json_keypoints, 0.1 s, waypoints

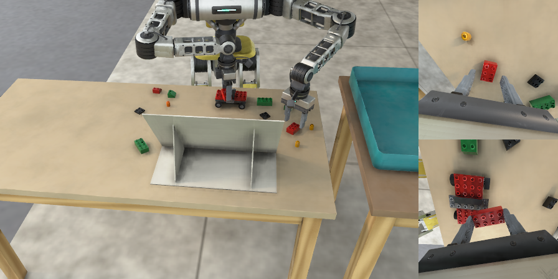R 325 -9 81, 1 0 -100, 99 17 1, 62. L 478 241 46, 0 -1 -100, -69 -73 1, 56. Base. Camera 1615 -70 948, -76 -1 -65, 1 100 -3
{"right": {"points": [323.6, -8.8, 201.2, 284.2, -15.7, 80.8, 365.3, -1.8, 81.6]}, "left": {"points": [478.3, 241.3, 165.7, 451.9, 213.1, 45.9, 503.8, 268.1, 45.4]}, "base": [0.0, 0.0, 0.000]}

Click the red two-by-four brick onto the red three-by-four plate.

{"right": {"points": [276.0, -6.5, 191.4, 239.8, -0.4, 71.5, 311.6, -12.1, 71.3]}, "left": {"points": [477.4, 240.7, 165.8, 451.1, 213.6, 45.8, 503.8, 267.9, 45.8]}, "base": [-0.6, 0.5, 0.000]}
